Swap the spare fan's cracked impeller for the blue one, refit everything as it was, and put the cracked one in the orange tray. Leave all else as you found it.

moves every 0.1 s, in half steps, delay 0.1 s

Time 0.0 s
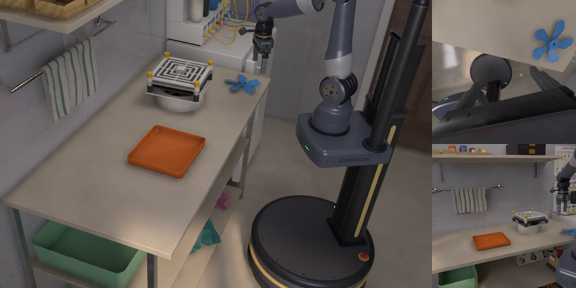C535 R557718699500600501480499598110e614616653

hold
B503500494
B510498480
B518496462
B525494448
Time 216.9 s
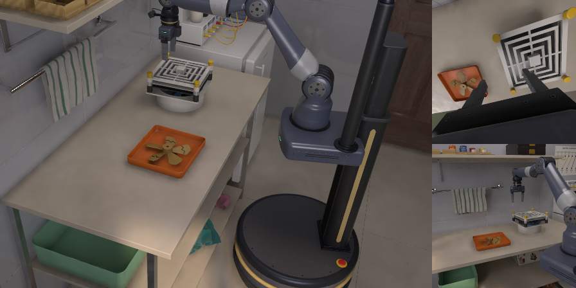C535 R465705686500600500526500597080e546641664

done
